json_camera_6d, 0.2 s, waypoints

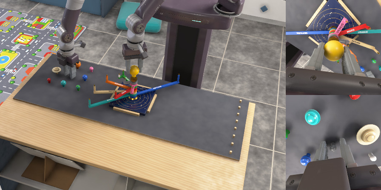R -351 -102 1781, -4 75 66, -82 -40 40, 31. L -38 -110 1583, -5 75 66, -97 13 -22, 41. Base. Camera 1156, 5 -74 -67
{"right": {"position": [-0.351, -0.102, 1.781], "rotation": [-0.567, 0.531, -0.630, -0.823, -0.401, 0.403], "gripper": 0.031}, "left": {"position": [-0.038, -0.110, 1.583], "rotation": [0.248, 0.653, -0.716, -0.968, 0.131, -0.216], "gripper": 0.041}, "base": [0.000, 0.000, 0.000]}

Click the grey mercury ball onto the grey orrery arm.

{"right": {"position": [-0.351, -0.101, 1.782], "rotation": [-0.566, 0.532, -0.630, -0.823, -0.400, 0.403], "gripper": 0.000}, "left": {"position": [-0.038, -0.109, 1.584], "rotation": [0.249, 0.651, -0.717, -0.967, 0.130, -0.217], "gripper": 0.032}, "base": [0.000, 0.000, 0.000]}
